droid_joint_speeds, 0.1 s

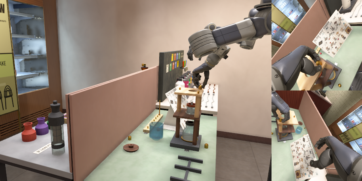R joints 87 78 -76 111 95 -71 -19, 417 -296 473, 0 0 -100, 76 65 0, 51, tips 16 13 125, 24 79 125, 7 80 125, -10 40 66, -22 39 59. L joints 27 71 -111 122 26 -74 79, 350 -3 337, 0 0 -100, -88 48 0, 16, tips 15 -31 124, 24 -62 125, 6 -61 126, -10 -40 64, -22 -39 57. Torso joints 760. Base. Camera 263 1254 559, 35 -91 -21, -93 -36 1

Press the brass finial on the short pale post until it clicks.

[0.03, -0.09, -0.22, 0.38, -0.24, 0.14, 0.20, 0.64, 0.000, 0.000, 0.000, 0.000, 0.000, 0.000, 0.000, 0.000, 0.000, 0.000, 0.000, 0.000, 0.000, 0.000, 0.000, -0.02, 0.06, 0.11, 0.06, 0.12, -0.08, -0.02, 0.83, 0.000, 0.016, 0.000, 0.000, 0.000, 0.000, 0.000, -0.015, 0.000, 0.000, 0.000, 0.000, 0.000, 0.000, 0.000, 0.008, 0.000, 0.000, 0.00]
